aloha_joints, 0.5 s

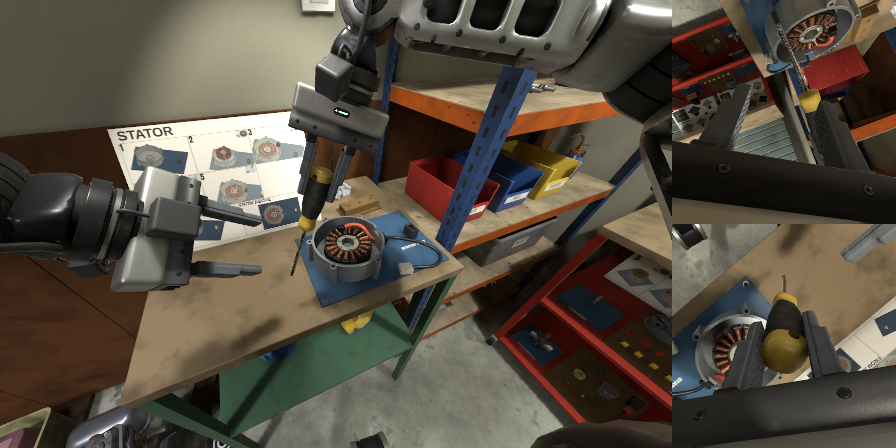R joints 117 36 -96 99 -53 81 78, 402 -65 248, -9 34 -94, 27 91 31, 32. L joints 113 58 -102 137 -86 37 -27, 352 37 209, 27 -72 -64, 86 -12 49, 57. Torso joints 377. Base. Head -14 40. Camera 122 -21 420, 74 -19 -65, -25 -97 0
[1.967, 1.009, -1.776, 2.383, -1.494, 0.644, -0.479, 0.52, 2.035, 0.631, -1.667, 1.729, -0.933, 1.420, 1.353, 0.29, 0.377, 0.000, 0.000, 0.000, -0.250, 0.702]

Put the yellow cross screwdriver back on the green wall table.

[1.940, 1.033, -1.749, 2.394, -1.485, 0.547, 0.161, 0.52, 1.985, 0.687, -1.672, 1.880, -0.906, 1.249, 1.548, 0.21, 0.377, 0.000, 0.000, 0.000, -0.249, 0.701]
